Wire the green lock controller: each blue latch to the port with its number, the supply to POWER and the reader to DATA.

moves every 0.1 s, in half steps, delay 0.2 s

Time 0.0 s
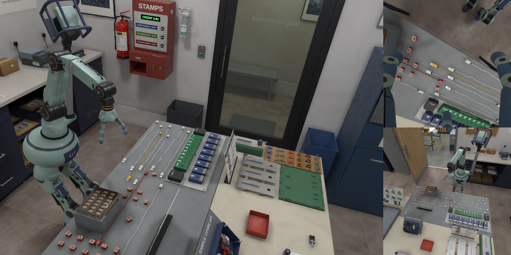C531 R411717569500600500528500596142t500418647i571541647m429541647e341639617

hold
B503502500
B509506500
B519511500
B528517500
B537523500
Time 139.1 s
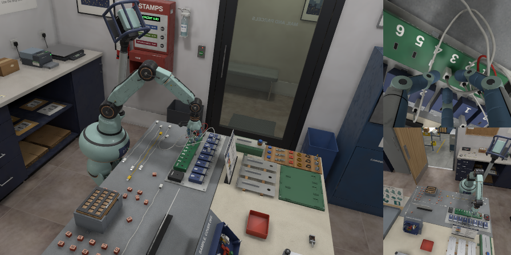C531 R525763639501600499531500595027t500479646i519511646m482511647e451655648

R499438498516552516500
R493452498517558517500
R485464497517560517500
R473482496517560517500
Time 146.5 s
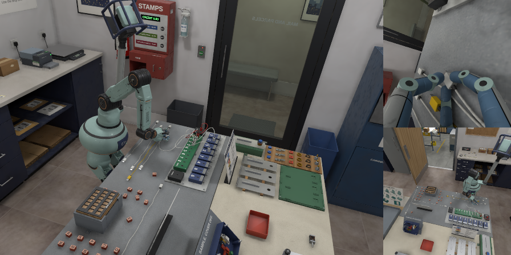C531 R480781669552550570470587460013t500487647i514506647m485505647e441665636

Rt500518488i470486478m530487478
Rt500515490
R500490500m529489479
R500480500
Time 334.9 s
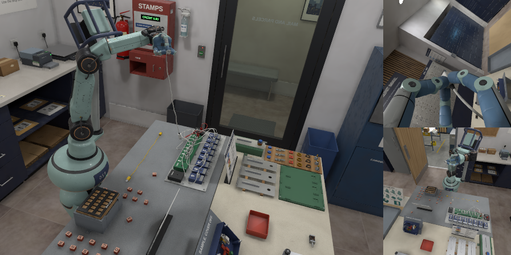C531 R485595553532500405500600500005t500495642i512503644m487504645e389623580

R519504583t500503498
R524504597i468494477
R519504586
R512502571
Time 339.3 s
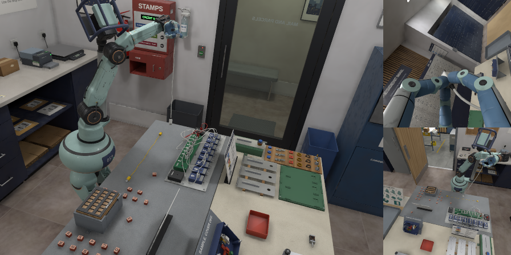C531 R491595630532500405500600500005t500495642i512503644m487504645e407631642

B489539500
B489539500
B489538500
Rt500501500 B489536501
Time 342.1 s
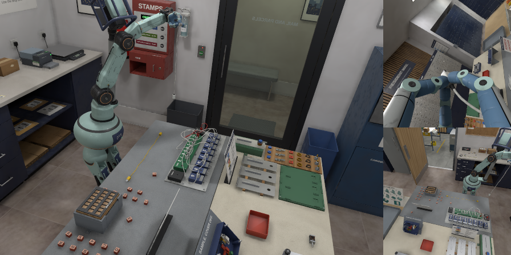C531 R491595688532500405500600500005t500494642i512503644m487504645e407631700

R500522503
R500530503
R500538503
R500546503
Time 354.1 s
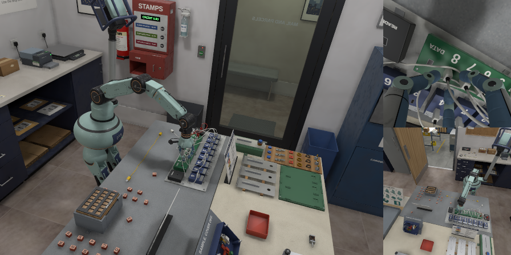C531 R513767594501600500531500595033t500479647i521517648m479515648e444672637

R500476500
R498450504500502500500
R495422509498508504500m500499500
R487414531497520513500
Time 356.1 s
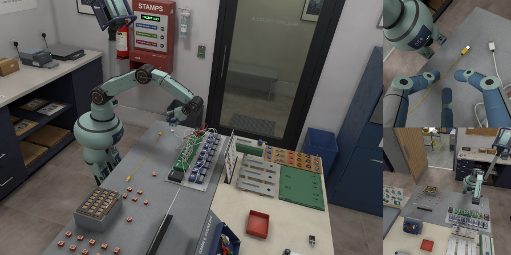C531 R484739655439568540572569493027t500479647i519511647m482510646e446662656

R455498589497554534500
R456498588497548531500
R460498577499538524500
R469500560500528516500
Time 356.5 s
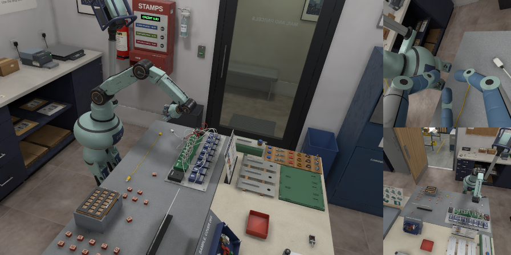C531 R475738675444555562545583467027t500479647i519511647m482510646e441655658

R479500541499518508500
R489500522499508506500
hold
hold
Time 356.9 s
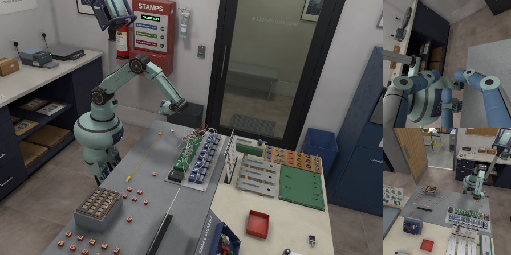C531 R470737686450550570530586460027t500479647i519511647m482510646e437651661

hold
R500500500
B501500500
B509500500
B524500500
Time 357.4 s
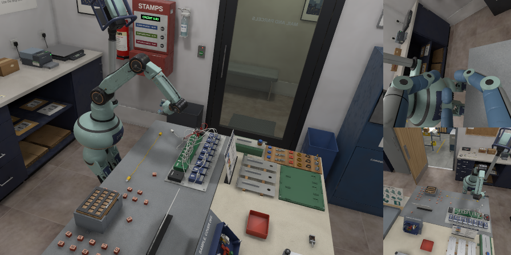C531 R469737687450550571529587459027t500479647i519511647m482510646e437650661

B540500500
B550500500
B551500500
B543500500
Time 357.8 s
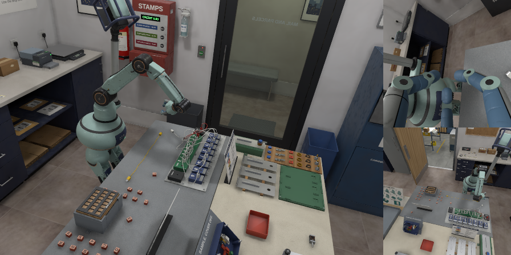C531 R480737684450550571529587459027t500479647i519511647m482510646e451650657

B528500500
B512500500
hold
hold
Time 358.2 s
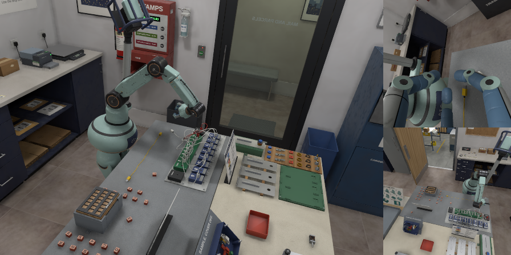C531 R498738679449549571528587460027t500479647i519511647m482510646e465650653

hold
hold
hold
hold
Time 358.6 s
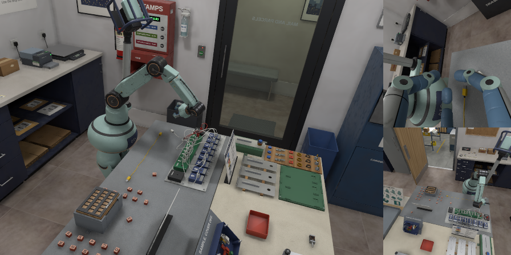C531 R496737679450550571529587459027t500479647i519511647m482510646e464650653

hold
R500486500
R502480499
R505516496
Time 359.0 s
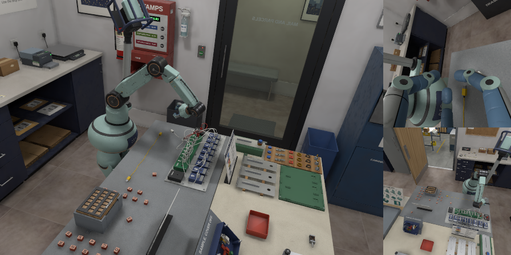C531 R496737679450550571529587459027t500479647i519511647m482510646e464650653

R508562494
R511590491
R509600492
R505604496
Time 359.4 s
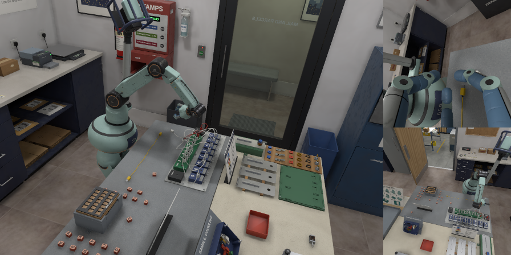C531 R498744678450550571529587460027t500479647i519511647m482510646e469656651

R500600500
R497586505
R492568509
R492548509
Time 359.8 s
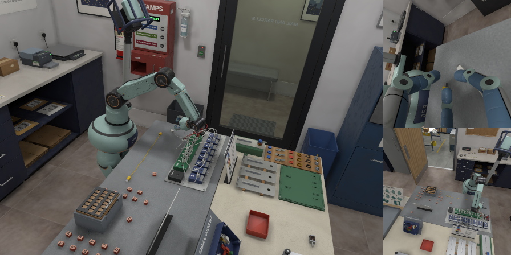C531 R498765678449549571528587460027t500479647i519511647m482510646e477669649

R494528505
R498512501
R500504500
hold
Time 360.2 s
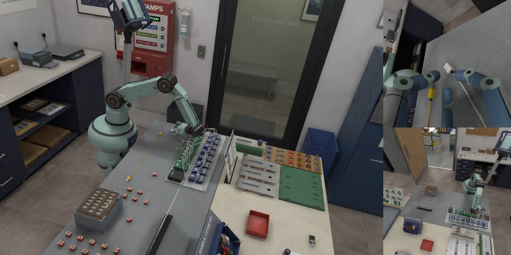C531 R497775679450550571529587460027t500479647i519511647m482510646e480673649

hold
R486502517500502500500
R473506533
R471510537
R474514532
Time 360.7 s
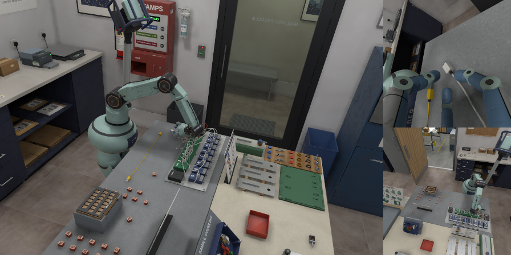C531 R495775681450550571528587459027t500479647i519511647m482510646e479672650

R481518524
R487520516t500506499i494497500m505497500
R492518509i491495500m509495500
R498516504t500506500i495497500m504498500
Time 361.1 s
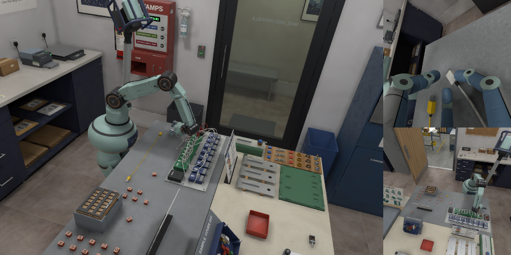C531 R490778687450550571528587459027t500479647i519511647m482510646e480672653

R498512501t500505500i499499499m501500500
R500508500t500504500i500501499
R500506500t500504498i490496496m510497496
R500506500t500511493i480491489m520491489
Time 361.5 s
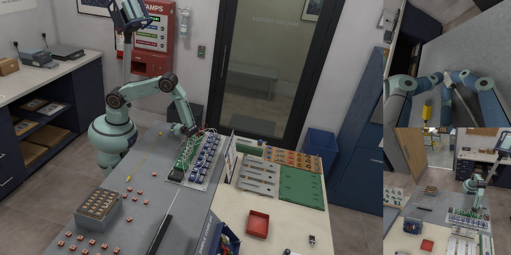C531 R489781689450550571528587459014t500487647i514506647m485506647e481674653

Rt500518488i471487480m529487480
R500500500t500517489i469488478m530487478
R500490500t500514491m530489478
R500480500t500512492
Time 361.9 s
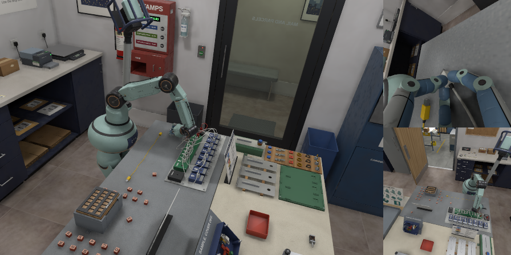C531 R490782688450550571528587459006t500494642i513501645m487502645e481674653

R500470500m531489478
R500462500i469489478
R500458500
R500462500
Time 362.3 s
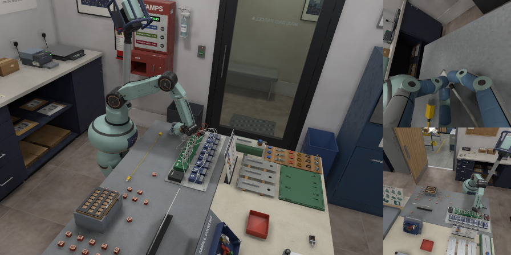C531 R490777688451550571528587459005t500494642i513502645m487502645e479669653

R500476500
hold
hold
hold
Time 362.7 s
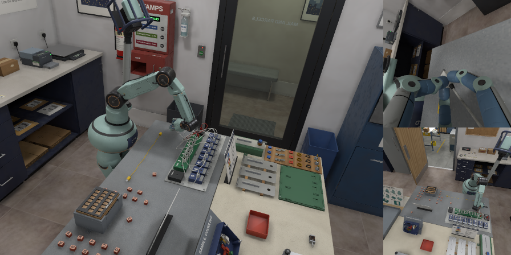C531 R489771688451550571529587459005t500494642i513502645m487502645e476665654

R500486500t500511493i468490477
R502468496497502500500
R509444480490506498500m532490477
R517426460485508497500
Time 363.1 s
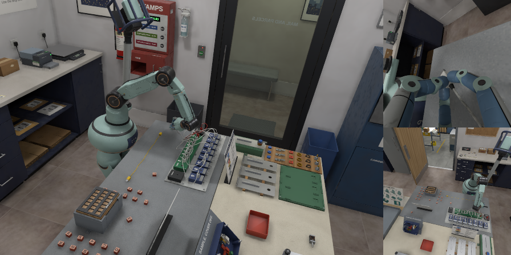C531 R490767688451550571528586458005t500494642i512502645m487502645e475663654

R524424441479510497500
R531432425473514496500
R540450413468516496500t500510494
R542468406465516495500m532490477
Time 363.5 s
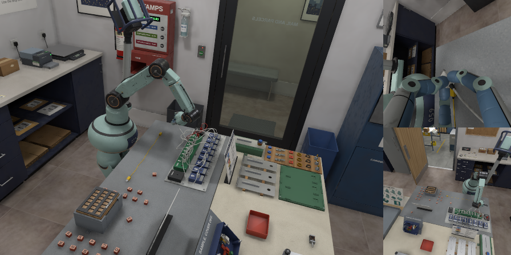C531 R495752676458562566526578443005t500494642i512502645m487502645e464650652

R543482402465518495500
R543490402462520495500
R543496402459520495500
R543500402458520493500i467491477m533491477
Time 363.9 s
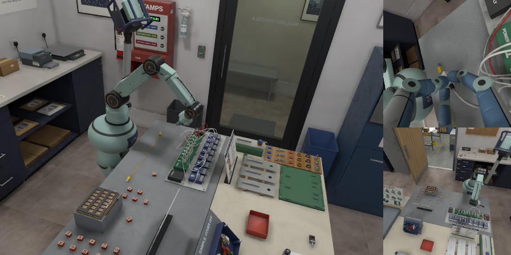C531 R504748654469580552519559421005t500494642i512502645m487502645e459647648

R543500402457522492500
R545500401457522492500i467491476
R546500402455520493500
R545502403456520494500t500509494
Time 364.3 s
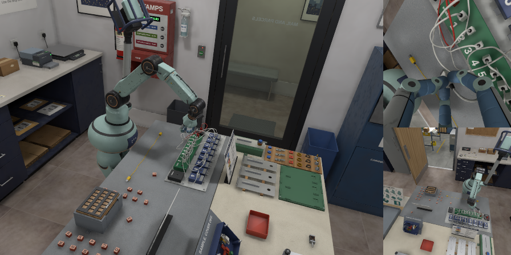C531 R514748632480594529507531405005t500494642i512502645m487502645e458647646

R545502403458522493500t500509495
R546502402458520493500
R546502402460518492500m533491476
R546504402461518493500
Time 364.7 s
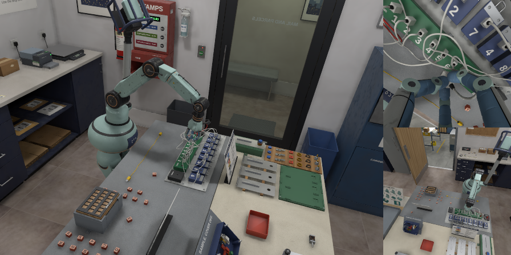C531 R524748610486599502492501400005t500494642i512502645m487502645e461650643

R545506401465518495500
R545512403468516496500
R541532414471512496500t500508495
R534552428475510495500
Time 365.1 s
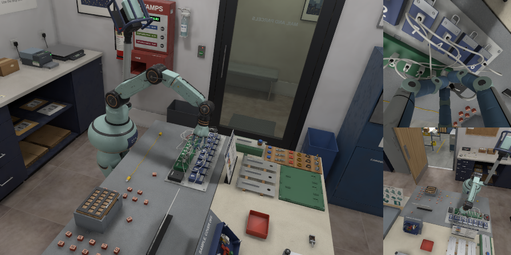C531 R532748590489597481480479404005t500494642i512502645m487503645e465657640

R521564457483506496500
R510568484490504498500
R502556499
R500534503t500514491i470488479m530488479
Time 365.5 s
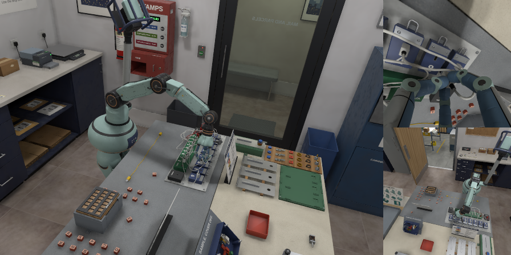C531 R538760577489594467472465411005t500494642i512502645m487502645e473671635

R498516501
R500506500i470488478
Ri469488478
Rm530488478
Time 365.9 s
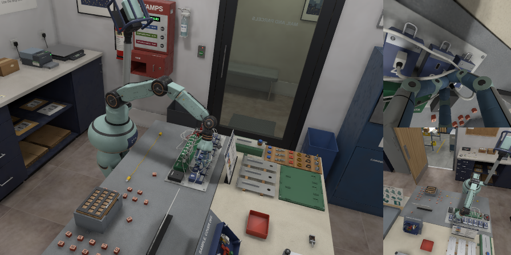C531 R538765577489593466472464411005t500495642i513502645m487502645e474672635

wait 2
R501504504498500501500
R502508506498502501500
R502512506498502501500
R502512506498502501500
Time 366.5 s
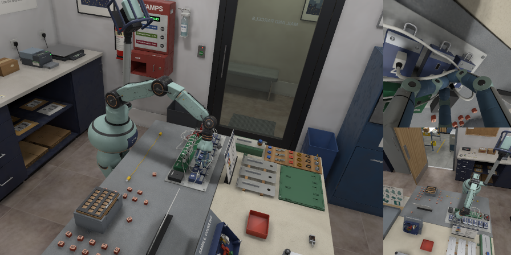C531 R538765578489593465472464411005t500495642i512502645m487502645e474673635

R501510504
R501508504
R500508503
R500510503
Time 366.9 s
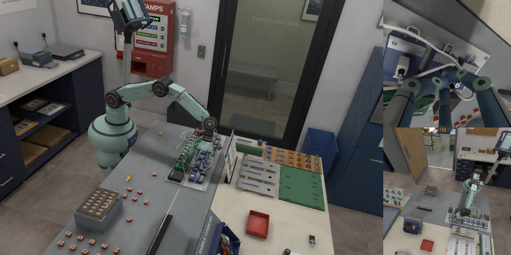C531 R539767578488593465471463412005t500495642i512502645m487502645e475674636

hold
R500506500
R498506501497500503500
R500504503494498502500
